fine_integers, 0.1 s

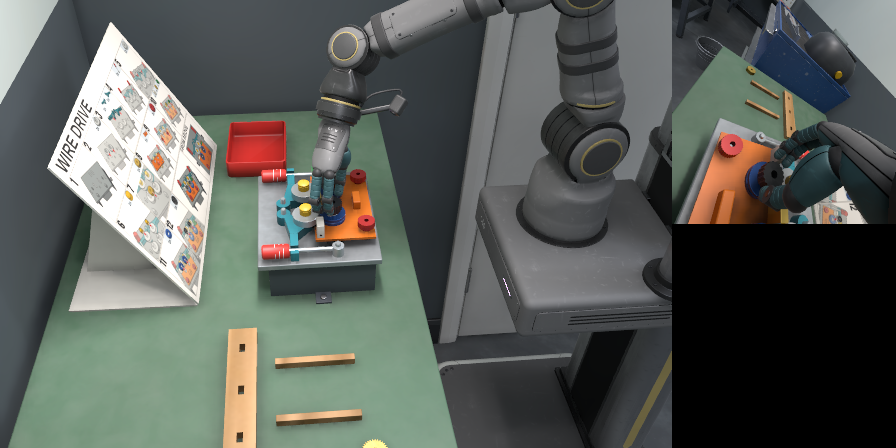R 449 44 947, -1 -1 -100, 50 87 -2, 33, tips 13 16 105, 21 62 105, 6 62 105. Base. Camera 507 832 1583, -6 -75 -66, -100 8 0
44926,4430,94714,-8101,-30274,212,3293,1323,1626,10454,2070,6181,10547,575,6178,10519,0,0,0

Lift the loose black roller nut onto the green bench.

44798,4370,94802,-16970,-26403,109,3378,1335,1556,10454,1985,6260,10548,578,6214,10515,-7,4,1
